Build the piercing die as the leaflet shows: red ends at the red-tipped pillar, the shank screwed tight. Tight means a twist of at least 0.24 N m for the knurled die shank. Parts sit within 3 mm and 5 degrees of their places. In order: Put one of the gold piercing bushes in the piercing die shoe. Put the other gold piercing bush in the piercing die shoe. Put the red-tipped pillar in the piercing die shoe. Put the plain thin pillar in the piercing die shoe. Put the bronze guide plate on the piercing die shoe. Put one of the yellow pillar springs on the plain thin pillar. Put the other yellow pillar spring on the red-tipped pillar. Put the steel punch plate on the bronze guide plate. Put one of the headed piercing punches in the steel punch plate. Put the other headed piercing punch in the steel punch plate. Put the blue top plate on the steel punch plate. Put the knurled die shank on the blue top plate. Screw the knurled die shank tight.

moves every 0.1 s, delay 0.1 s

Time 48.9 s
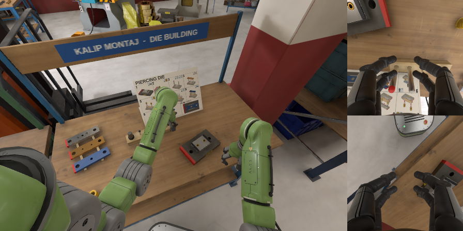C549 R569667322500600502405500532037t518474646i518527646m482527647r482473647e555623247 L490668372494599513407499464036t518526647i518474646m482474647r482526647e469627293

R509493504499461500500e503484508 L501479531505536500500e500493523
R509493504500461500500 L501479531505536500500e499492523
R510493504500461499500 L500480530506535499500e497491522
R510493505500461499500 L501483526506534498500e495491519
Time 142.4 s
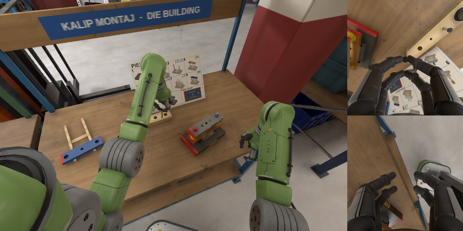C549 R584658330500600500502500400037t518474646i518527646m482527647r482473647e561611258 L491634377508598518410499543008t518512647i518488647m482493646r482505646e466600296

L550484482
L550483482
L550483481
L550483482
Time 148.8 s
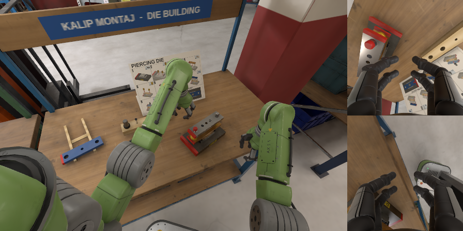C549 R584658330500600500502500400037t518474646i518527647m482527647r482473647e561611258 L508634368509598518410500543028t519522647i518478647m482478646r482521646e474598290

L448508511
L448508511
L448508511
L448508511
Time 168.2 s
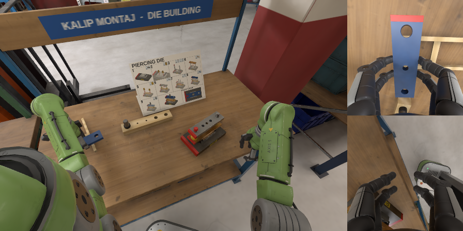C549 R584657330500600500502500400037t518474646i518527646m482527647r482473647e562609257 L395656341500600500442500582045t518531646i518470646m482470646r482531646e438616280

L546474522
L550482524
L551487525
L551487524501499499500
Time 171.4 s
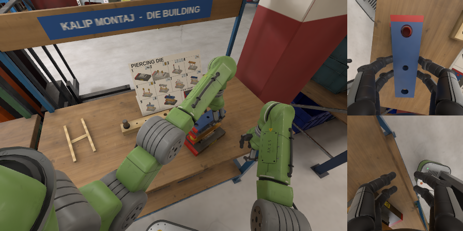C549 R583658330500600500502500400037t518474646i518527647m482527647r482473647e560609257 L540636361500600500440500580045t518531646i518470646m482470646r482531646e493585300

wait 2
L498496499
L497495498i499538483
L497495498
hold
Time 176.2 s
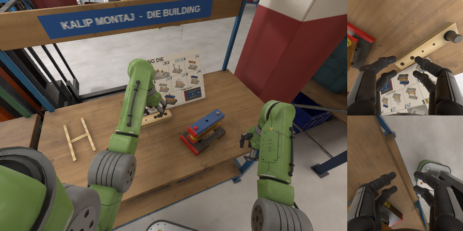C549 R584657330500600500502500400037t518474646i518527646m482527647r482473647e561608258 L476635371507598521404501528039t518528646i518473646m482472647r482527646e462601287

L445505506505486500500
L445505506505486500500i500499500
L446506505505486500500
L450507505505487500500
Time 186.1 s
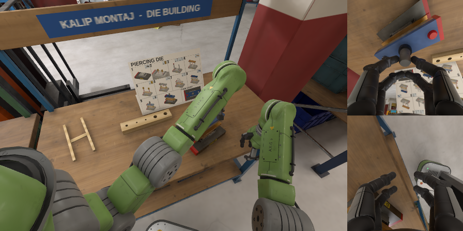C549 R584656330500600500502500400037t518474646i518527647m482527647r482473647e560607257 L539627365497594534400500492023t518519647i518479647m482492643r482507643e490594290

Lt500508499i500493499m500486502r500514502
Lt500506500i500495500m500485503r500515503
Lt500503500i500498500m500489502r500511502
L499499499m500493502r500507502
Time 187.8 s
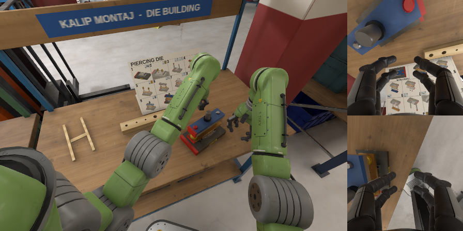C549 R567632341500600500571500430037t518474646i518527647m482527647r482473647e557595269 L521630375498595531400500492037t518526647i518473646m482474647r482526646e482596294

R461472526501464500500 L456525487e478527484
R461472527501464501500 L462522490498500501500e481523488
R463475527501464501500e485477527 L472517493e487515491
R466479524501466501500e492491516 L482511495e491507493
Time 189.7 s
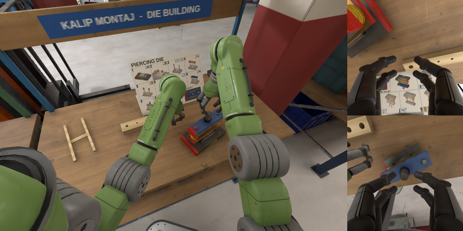C549 R540621361500600500598500519037t518474646i518527647m482527647r482473647e547581287 L498645370498596529400500492037t518526647i518473646m482474647r482526646e470610285

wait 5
R499506499 Le500495499
R498513500
R498519500
R499521500
R500522500
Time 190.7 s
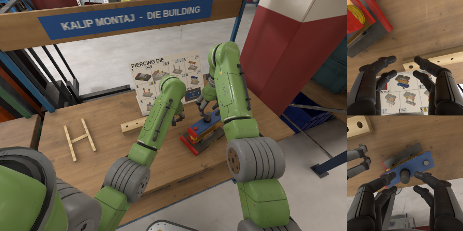C549 R540626361500600500598500519037t518474646i518527646m482527647r482473647e546585287 L498646370498596529400500492037t518526647i518473646m482474647r482526646e470609284

R500521499t500502500i500497500m500497500r500503500
R500518498t500507500i500492500m500491500r500509500
R500513498t500511500i500488500m500488500r500512500
R500507498t500511500i500488500m500488500r500512500
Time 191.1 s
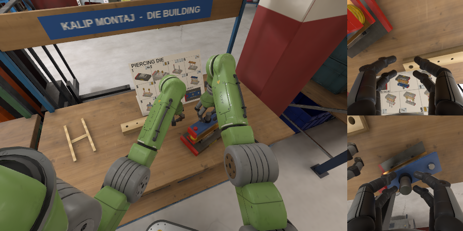C549 R540635361500600500598500519033t518476646i518525647m482524647r482476647e546592287 L498646370498596529400500492037t518526647i518473646m482474647r482526646e470609284

Rt500505500i500495499m500498499r500502499
Rt500502499i500495498m500493498r500506498
Rt500505498i500491496m500488495r500511495
Rt500506497i500489496m500486495r500514495
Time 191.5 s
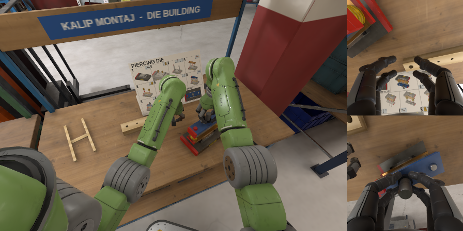C549 R540637361500600500598500519013t518485646i518514646m482516646r482485646e546593286 L498645370498596529400500492037t518526647i518473646m482474647r482526646e470609284

Ri500490496m500487495
Ri500492497
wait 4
R499498500500499500500
hold
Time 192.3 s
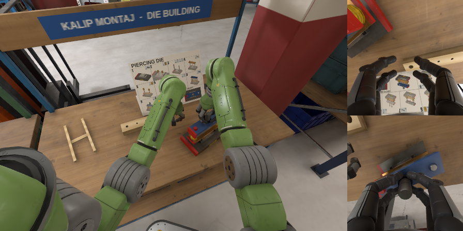C549 R540637361500600500598500519007t519488644i518511645m482514646r482486646e546593286 L498645370498596529400500492037t518526647i518473646m482474647r482526646e470609284

Ri500492497m500487495r500513495
Rt500505498i500490496m500485494r500515494
Rt500506497i500488494m500483492r500517492
R499498499500504500500t500507497i500488494m500482492r500518492
R499498499500525500500e500500502
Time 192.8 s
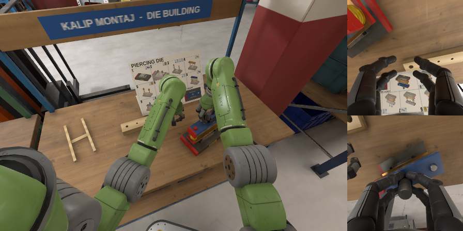C549 R540637362500600500598500520003t519490643i518510644m482514646r482486646e546593287 L498645370497596529400500492037t518526647i518473646m482474647r482526646e470609284

R499497499500548500500
R499497499500560500500t499504498
R499498499501563500500e500506503
R498498499501563500500
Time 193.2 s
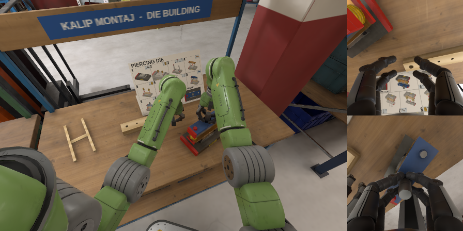C549 R540637361500600499589500455002t519492643i518509644m482514646r482486646e546595287 L498645370497596529400500492037t518526647i518473646m482474647r482526646e470609284

R498498499500563500500e500500502 Le501501501
R498498499500563500500e500498503
R498498499500563500500e500498502
R498498499500563500500e500500503
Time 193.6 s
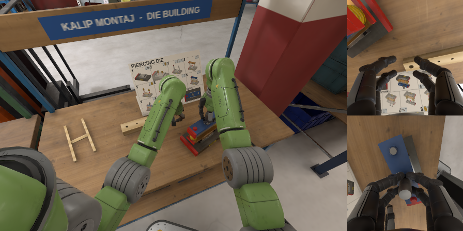C549 R540638361500600500521500402002t519492643i518510644m482514646r482486646e546596287 L498646370497596529400500492037t518526647i518473646m482474647r482526646e469610284

R498498499500563500500e500499503
R498498500500562500500e500499502
R498498500500562500500e500498502
R498498500500563500500e500499502
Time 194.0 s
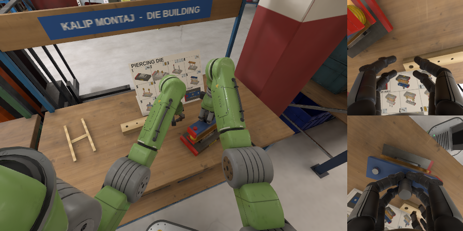C549 R540637361500600500437500422002t519491643i518509644m482514646r482486646e546596288 L498645370497596529400500492037t518526647i518473646m482474647r482526646e470610285

R499498500501563500500e500500502
R499497500501563500500e500500501
R499497500500563500500e500499501
R500498500500563500500e500498503
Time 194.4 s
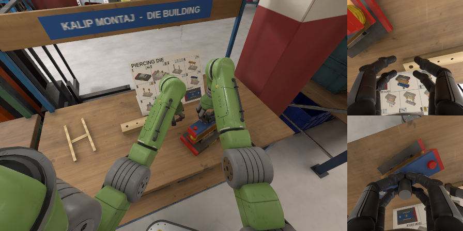C549 R540637361500600500400500500002t519491643i518509644m482514646r482486646e546596287 L498645370498596529400500492037t518526647i518473646m482474647r482526646e470610285

R500498500501563500500e500499502
R500497500501563500500e500500501
R500497500501563500500e500500502
R500498500500563500500e500499502
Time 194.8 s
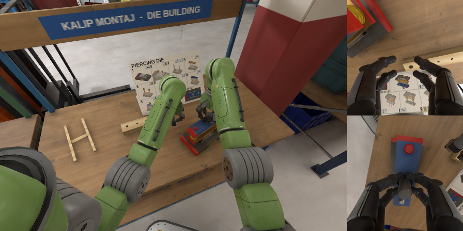C549 R539637361500600500438500578002t519491643i518509644m482513646r482485646e546596287 L498645370498596529400500492037t518526647i518473646m482474647r482526646e470610284

R501498499500563500500e500499502
R501498499500563500500
R501498498501562499500m500484492
R500497498501562499500t500501500i500495498m500489495r500513495
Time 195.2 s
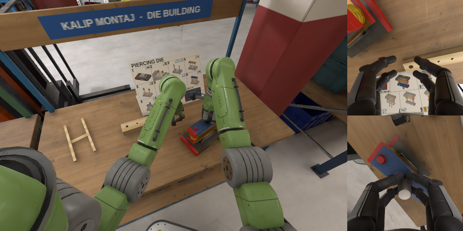C549 R540637361500600499523501597002t519491643i518509643m482513646r482485646e547597288 L498645370498596529400500492037t518526647i518473646m482474647r482526646e470610284

R500498498500558500500t500495502i500504501m500498499r500503499e500506504
R500498498500537501500t500490504i500510503m500505501r500496501
R500498498500515500500t499490503i500511503m500506500r500495500
Rt499491502i500510502m500505500r500495500
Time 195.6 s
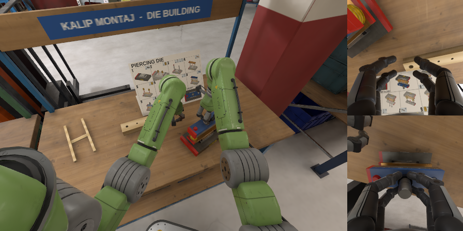C549 R540637361500600500578500563014t519484646i518514645m482516646r482484647e546601288 L498645370498596529400500492037t518526647i518473646m482474647r482526646e470610284

Rt500497500i500505501m500503500
Rt501500500i500501500m500501500r500499500
Rt500502500i500499500
R501500498t500501500
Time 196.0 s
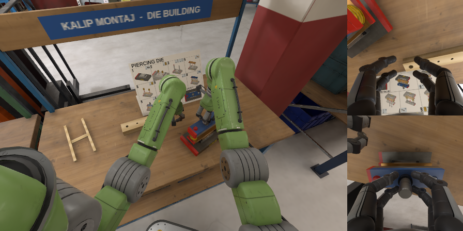C549 R540637361500600500578500562024t519480647i518520647m482520646r482480646e546601289 L498646370498596529400500492037t518526647i518473646m482474647r482526646e470610284

R501500498
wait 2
Rt500498500i500502500m500502500r500498500
hold
R500499499500496500500
R500499499500475500500
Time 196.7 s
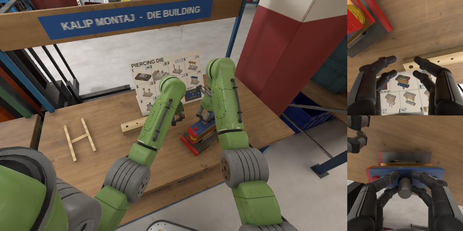C549 R540637361500600500578500562026t519479647i518521647m482521646r482479646e546601289 L498645370498596529400500492037t518526647i518473646m482474647r482526646e470610284

R500499498500453500500
R500499498500441500500
R500499498500438500500
R501499499500438500500
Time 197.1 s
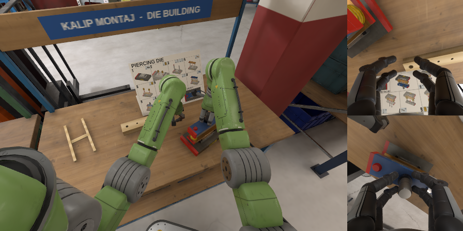C549 R540637361500600500533500594027t519478647i518522647m482522646r482478646e546598288 L498645370498596529400500492037t518526647i518473646m482474647r482526646e470610284

R501499499500438500500
R501499499500438500500
R500500498500438500500
R500499498500438500500
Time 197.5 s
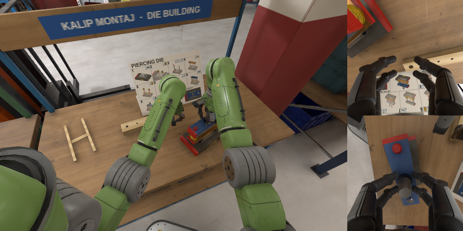C549 R540637361500600500447500585027t519478647i518522647m482522646r482478646e547594287 L498645370498596529400500492037t518526647i518473646m482474647r482526646e470610284

R500499499500438500500
R500499499500438500500e500495501
R500499499500438500500e500499501
R500499499500438500500e500501501
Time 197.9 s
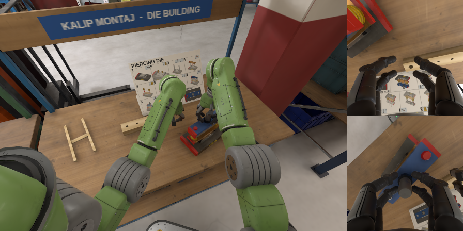C549 R540637361500600500401500512027t519478647i518522647m482522646r482478646e547590286 L498645370498596529400500492037t518526647i518473646m482474647r482526646e470610284

R500499499500438500500e500501502
R500499498500438500500e500500501
R500499498500438500500e500498501
R500499498500438500500e500499501
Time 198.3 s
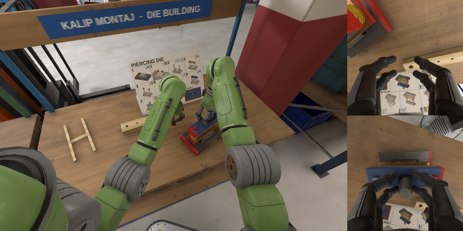C549 R540637361500600500428500430027t519478647i518522647m482522646r482478646e547590286 L498645370498596529400500492037t518526647i518473646m482474647r482526646e470610284

R500500499500438500500e500501502
R500499499500439500500e500501501
R500499499500438500500t500503500i500497500m500498500r500502500e500500501
R500499499500438500500t500508500i500492500m500492500r500508500e500500500
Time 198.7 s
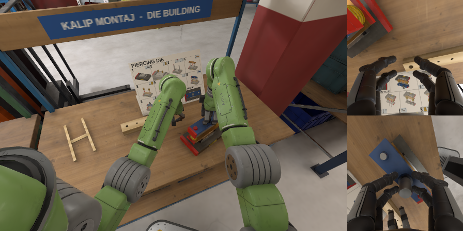C549 R540637361500600500509500400027t519478647i518522647m482522646r482478646e547590286 L498645370498596529400500492037t518526647i518473646m482474647r482526646e470610284

R500499499500442500500t500505500i500495500m500496500r500505500e500501501
R500499498500463500500t500505500i500495500m500496500r500505500
R500499498500485500500t500505500i500495500m500496500r500505500
Ri500499500
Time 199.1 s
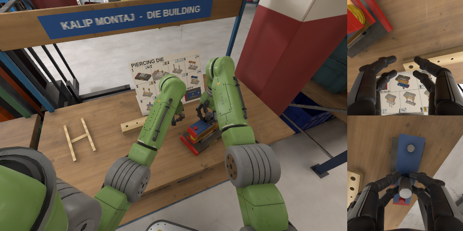C549 R540637361500600499575500434016t519485647i518516647m482517646r482484646e547590286 L498645370498596529400500492037t518526647i518473646m482474647r482526646e470610284

Rt500499500m500496500r500505500
Rt500504499i500494498m500496499r500504499
Rt500509496i500486494m500489495r500510495
Rt500512495i500483493m500487494r500513494
R501499499501504500500i500485494
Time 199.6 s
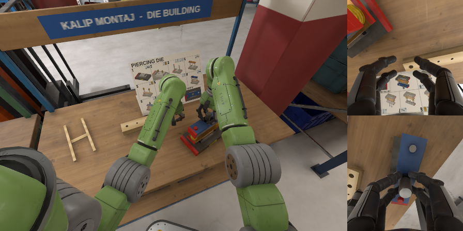C549 R540637361500600499576500436011t519487647i518514647m482514646r482487647e547590286 L498645370498596529400500492037t518526647i518473646m482474647r482526646e470610284

R500499499501525500500t499509496
R500498499500547500500i500487495
R500498499500559500500t499510496i500485494m500487495r500514494
R500499499500562500500t499511495i500483493m500485494r500516493
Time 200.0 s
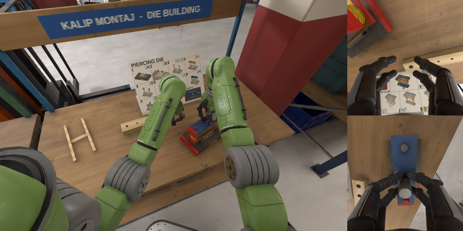C549 R540637361500600500551500414008t519489646i518513646m482513645r482488646e547592286 L498645370498596529400500492037t518526647i518473646m482474647r482526646e470610284

R500499499500563500500t499512495i500481492m500483493r500518492e500507503
R500498499500562500500r500517492
R500498499500562500500e500501503
R500499499500562500500t499512494i500482492e500500501
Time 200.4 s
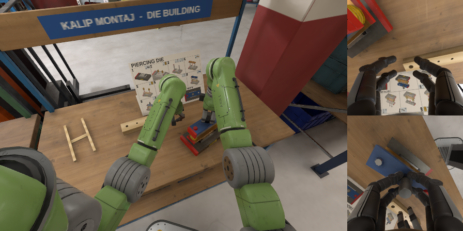C549 R540637361500600500465500406007t519489646i518512646m482512645r482489646e547596287 L498645370498596529400500492037t518526647i518473646m482474647r482526646e470610284

R500499499500562500500e500499501
R500499499500562500500e500500501
R500498499500562500500e500499501
R500498499500562500500e500499501
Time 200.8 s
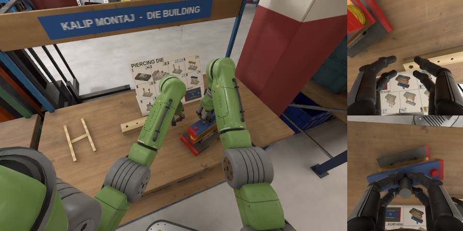C549 R540637361500600500405500468007t519489646i518512646m482512646r482489646e547597287 L498646370498596529400500492037t518526647i518473646m482474647r482526646e470610284

R500499499500563500500e500499502
R500499499500563500500e500499503
R500498499500562500500e500499502
R500498499500562500500e500500502
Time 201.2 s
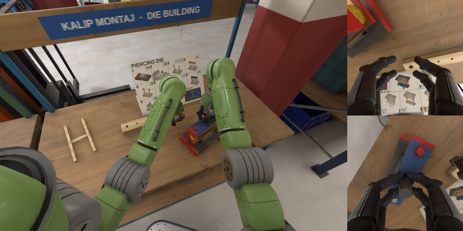C549 R540638361500600500416500554007t519489646i518512646m482512646r482489646e547597287 L498646370498596529400500492037t518526647i518473646m482474647r482526646e470610284

R500499499500562500500e500500502
R500498499500562500500e500499502
R500498499500562500500e500499502
R500499499500562500500t499509496i500486494m500488495r500513494
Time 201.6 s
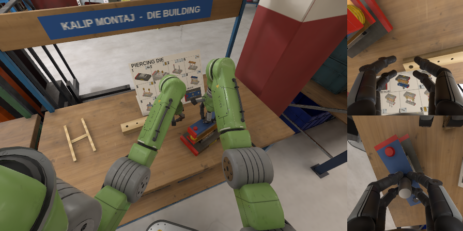C549 R540637361500600500489500599007t519489646i518512646m482512645r482488646e547597287 L498645370498596529400500492037t518526647i518473646m482474647r482526646e470610284

R500498499500562500500t500503498i500495498m500496498r500505498
R500498499500558500500t500499500i500501500m500501500r500499500
R500499499500538500500t500499500m500501500r500499500
Rt500499500i500502500m500502500r500499500
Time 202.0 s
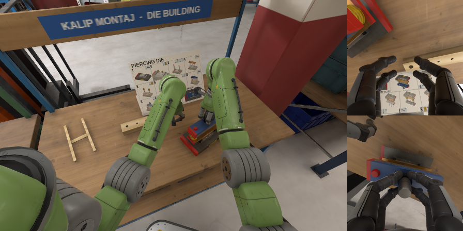C549 R540637361500600500569500572009t519487646i518513646m482513646r482487646e546600288 L498645370498596529400500492037t518526647i518473646m482474647r482526646e470610284

Rt500498500i500502500m500502500r500499500
R499499498500500500500t499495500i500505500m500506500r500496500
Rt499494500i500506500m500507501r500495500
Ri500506500r500494500
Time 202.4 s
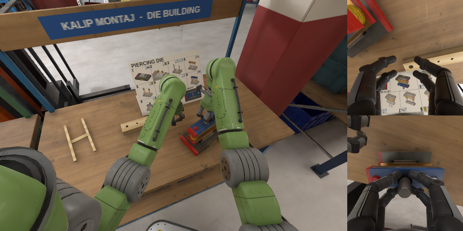C549 R540637361500600500578500562015t519485646i518515646m482515646r482485647e546601289 L498645370498596529400500492037t518526647i518473646m482474647r482526646e470610284

Rt500497500
Rt500498500
R501499499500492500500
R501499499500470500500e501492498 Le501501501
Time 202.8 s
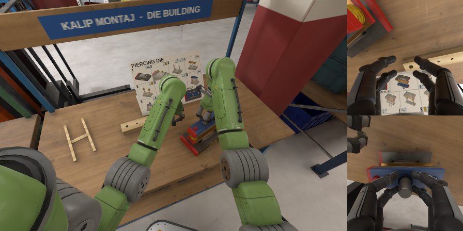C549 R540637361500600500578500562025t519479646i518521646m482521647r482479647e546601289 L498645370498596529400500492037t518526647i518473646m482474647r482526646e470610284

R500499499500450500500
R500499498501440500500
R500500498500438500500
R500499499500438500500
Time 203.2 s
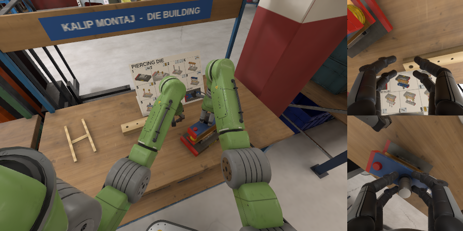C549 R540638361500600500529500596026t519479646i518521646m482521647r482479647e546598287 L498647370498596529400500492037t518526647i518473646m482474647r482526646e470611284

R500499499500438500500
R501499499500438500500
R501499499500438500500
R500499498500438500500
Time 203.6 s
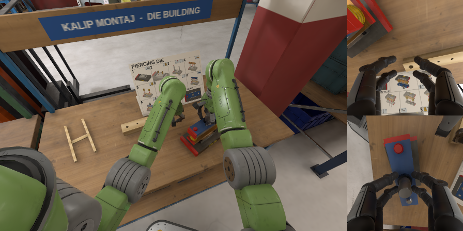C549 R540638361500600500443500582026t519479646i518521646m482521647r482479647e547594286 L498646370498596529400500492037t518526647i518473646m482474647r482526646e470611284

R500499498500438500500e500497501
R500499499500439500500
R500499499500438500500e500502502 Le500497501
R500499499500438500500
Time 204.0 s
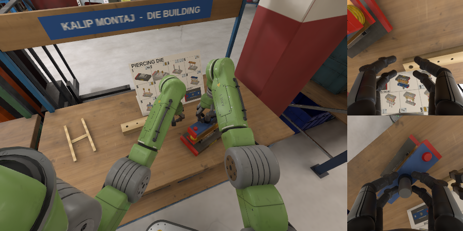C549 R540638361500600500400500508026t519479646i518521646m482521647r482479647e547591286 L498646370497596529400500492037t518526647i518473646m482474647r482526646e470611285

R500500498500438500500e500501501
R500499499500438500500e500499501
R500499498500438500500e500500501
R500499499500438500500e500499501
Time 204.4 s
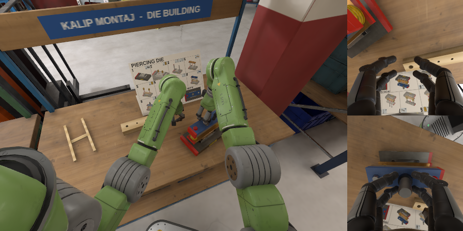C549 R540637361500600500431500427026t519479646i518521646m482521647r482479647e547590286 L498645370498596529400500492037t518526647i518473646m482474647r482526646e470610284

R500500499500438500500e500502501
R500499499500438500500e500500501
R500499498500438500500t500504500i500497500m500496500r500504500e500500500
R500499498500438500500t500509500i500491500m500490500r500509500e500501500
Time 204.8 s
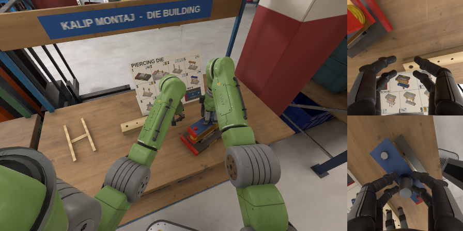C549 R540637361500600500513500401026t519479646i518521646m482521647r482479647e547590286 L498645370498596529400500492037t518526647i518473646m482474647r482526646e470610284

R500500498500445500500t500505500i500495500m500495500r500505500
R500499499500467500500t500505500i500495500m500494500r500505500
Rt500499500i500495500m500499500r500505500
Ri500499500
